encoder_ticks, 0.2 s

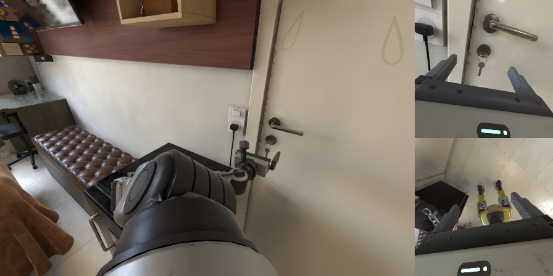R joints 145 6 -101 74 143 -102 68, 341 20 1302, 0 0 -100, 0 -100 0, 110. L joints -41 42 29 114 -45 -42 -83, 355 608 986, 71 71 0, 71 -71 3, 110. Torso joints 441. Camera 55 90 1342, 15 87 -47, 99 -17 0
3693,2117,903,2886,3678,889,2823,110,1587,2525,2378,3342,1538,1573,1109,110,441

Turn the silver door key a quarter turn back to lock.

done
